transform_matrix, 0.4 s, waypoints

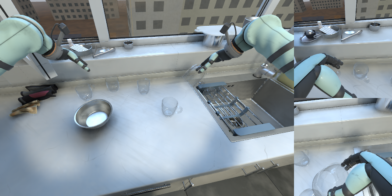R 643 -228 210, -19 68 -70, 85 -24 -46, 58, tips 12 5 105, 17 76 106, 3 75 105. L 642 257 226, 14 -59 -80, -82 -52 24, 81, tips 13 11 103, 18 -89 104, 3 -90 106. Base. Head 0 32. Camera 196 0 475, 72 0 -69, 0 -100 0
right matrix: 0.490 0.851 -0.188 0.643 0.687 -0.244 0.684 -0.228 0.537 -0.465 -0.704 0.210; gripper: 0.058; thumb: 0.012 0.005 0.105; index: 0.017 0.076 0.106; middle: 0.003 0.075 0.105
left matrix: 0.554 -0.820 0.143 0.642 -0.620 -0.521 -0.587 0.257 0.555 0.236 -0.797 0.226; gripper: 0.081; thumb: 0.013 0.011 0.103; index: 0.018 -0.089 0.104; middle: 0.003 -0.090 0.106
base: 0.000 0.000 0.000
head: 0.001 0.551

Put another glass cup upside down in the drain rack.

right matrix: 0.376 0.920 -0.108 0.663 0.883 -0.320 0.343 -0.347 0.281 -0.224 -0.933 0.172; gripper: 0.043; thumb: 0.015 0.040 0.098; index: 0.017 0.052 0.103; middle: 0.003 0.063 0.103
left matrix: 0.644 -0.765 0.024 0.671 -0.743 -0.633 -0.219 0.315 0.182 0.123 -0.976 0.188; index: 0.018 -0.089 0.105
head: 0.003 0.552
